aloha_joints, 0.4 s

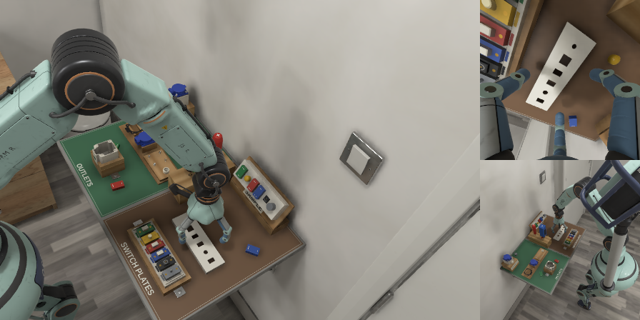R joints 11 36 105 2 33 -19, 465 -100 857, -1 -1 -100, 99 10 -1, 104, tips 0 -60 147, 52 30 147, -52 30 146. Torso joints 285. Base. Camera 164 -578 1776, 42 53 -74, 86 -49 14
[0.199, 0.622, 1.829, 0.033, 0.571, -0.329, 0.73, 0.000, -0.060, 0.147, 0.052, 0.030, 0.147, -0.052, 0.030, 0.146, 0.285, 0.000, 0.000, 0.000]

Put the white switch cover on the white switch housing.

[0.202, 0.626, 1.834, 0.044, 0.559, -0.340, 0.73, 0.000, -0.060, 0.147, 0.052, 0.030, 0.147, -0.052, 0.030, 0.146, 0.285, 0.000, 0.000, 0.000]
